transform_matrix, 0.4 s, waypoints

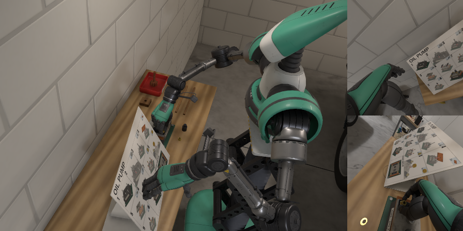R 422 -36 86, 0 -1 -100, 41 91 -1, 4, tips 17 33 124, 16 61 124, 7 44 66, -10 42 59, -22 41 54. L 372 465 342, 0 0 -100, -100 0 0, 96, tips 15 12 123, 21 -106 124, 4 -106 125, -13 -107 122, -28 -104 102. Base. Camera 390 1023 1132, 0 -74 -67, -99 -9 11
right matrix: -0.912 0.410 0.000 0.422 0.410 0.912 -0.010 -0.036 -0.004 -0.010 -1.000 0.086; gripper: 0.004; thumb: 0.017 0.033 0.124; index: 0.016 0.061 0.124; middle: 0.007 0.044 0.066; ring: -0.010 0.042 0.059; little: -0.022 0.041 0.054
left matrix: -0.001 -1.000 0.002 0.372 -1.000 0.001 0.001 0.465 -0.001 -0.002 -1.000 0.342; gripper: 0.096; thumb: 0.015 0.012 0.123; index: 0.021 -0.106 0.124; middle: 0.004 -0.106 0.125; ring: -0.013 -0.107 0.122; little: -0.028 -0.104 0.102
base: 0.000 0.000 0.000

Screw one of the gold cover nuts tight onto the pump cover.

right matrix: -0.974 -0.227 -0.003 0.422 -0.227 0.974 0.002 -0.036 0.002 0.002 -1.000 0.087; gripper: 0.000; thumb: 0.016 0.039 0.123; index: 0.016 0.057 0.123; middle: 0.007 0.044 0.072; ring: -0.010 0.041 0.064; little: -0.021 0.039 0.058
left matrix: -0.001 -1.000 0.001 0.373 -1.000 0.001 0.001 0.466 -0.001 -0.001 -1.000 0.342
